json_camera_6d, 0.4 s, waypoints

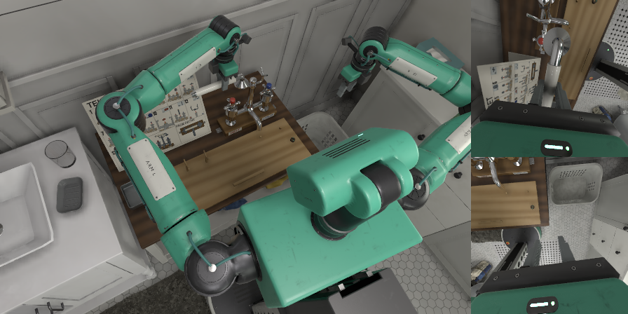R 389 -238 1038, -7 46 89, 81 -49 32, 36. L -45 -252 1002, -7 47 88, 49 78 -38, 23. Base. Camera 1141, 7 -46 -88
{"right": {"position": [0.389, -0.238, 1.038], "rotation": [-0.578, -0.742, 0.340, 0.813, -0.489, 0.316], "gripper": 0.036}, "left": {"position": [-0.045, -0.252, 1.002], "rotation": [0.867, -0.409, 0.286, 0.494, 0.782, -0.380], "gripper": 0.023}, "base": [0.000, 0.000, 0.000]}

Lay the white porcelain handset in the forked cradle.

{"right": {"position": [0.390, -0.237, 1.038], "rotation": [-0.578, -0.742, 0.340, 0.813, -0.488, 0.316], "gripper": 0.036}, "left": {"position": [0.083, -0.329, 1.058], "rotation": [0.868, -0.411, 0.279, 0.493, 0.785, -0.376], "gripper": 0.000}, "base": [0.000, 0.000, 0.000]}
